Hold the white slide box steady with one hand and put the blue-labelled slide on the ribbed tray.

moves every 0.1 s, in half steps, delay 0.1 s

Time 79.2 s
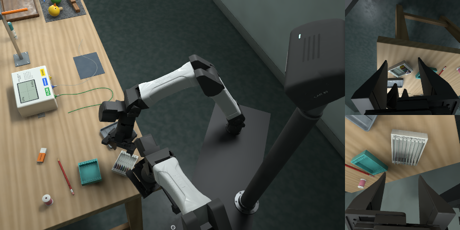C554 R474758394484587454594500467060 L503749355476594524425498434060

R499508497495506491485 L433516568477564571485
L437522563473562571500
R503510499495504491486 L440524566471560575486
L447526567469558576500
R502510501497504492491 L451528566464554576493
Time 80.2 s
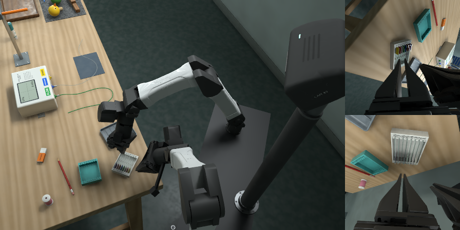C554 R473758393484587453594499466004 L490758377434570528427431500008

L490506541482516538500
L492500531489510528500
hold
hold
hold
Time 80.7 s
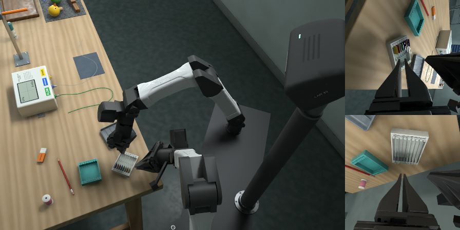C554 R473758393484587453594499466004 L489763383424558527445419519008

R501514498 L497496518504502506500
R497534490500504496500 L491526516511498500500
R491554479503502497500 L483560515518494492500
R480560466504502502500 L479582509519492491500
R469560459502502505500 L482592501
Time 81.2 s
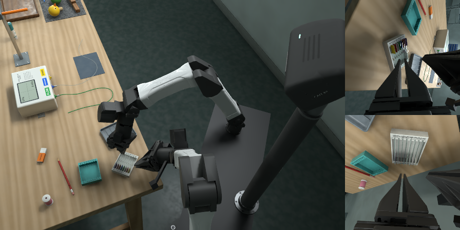C554 R473759393484587453594498466004 L488763384422556529447417517008

R471556456 L483582493510494491500
R475546460502502505500 L490566494
R477538471503502503500 L494546500507498494500
R478532480
R479526487 L498524499
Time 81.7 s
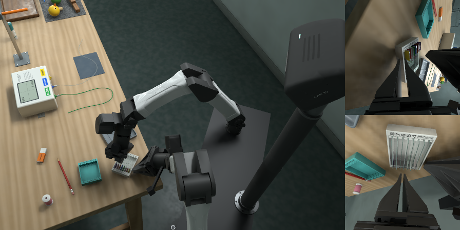C554 R472767387484587453594499467004 L485774384423557529444418512008

hold
R481512492
hold
R485512494 L498522495
R496520498503502499500 L493510501500502496500
R507528503502500494500 L490500509501506498500
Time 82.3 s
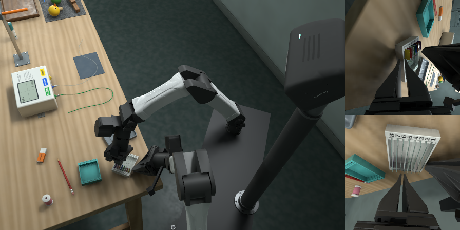C554 R471769386485587453594499467004 L485774385423556530444418510008

R509532504501500492500 L487498510
R511532505 L487500510501506498500
L489502511502506496500
L491508507501506492500
R510530502503500493500 L496524500498506488500
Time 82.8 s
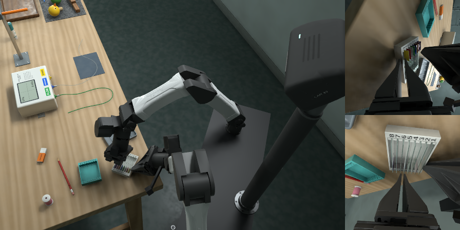C554 R471769386485587453594498466004 L484774385424557530444418512008

L502538494493508484500
L504538491
L506536492493506486500
hold
hold
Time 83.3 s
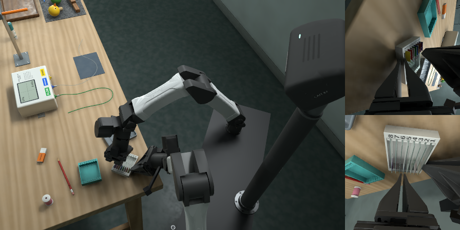C554 R471770386485587453594498467004 L483775385425559532442420512008

hold
hold
hold
hold
hold
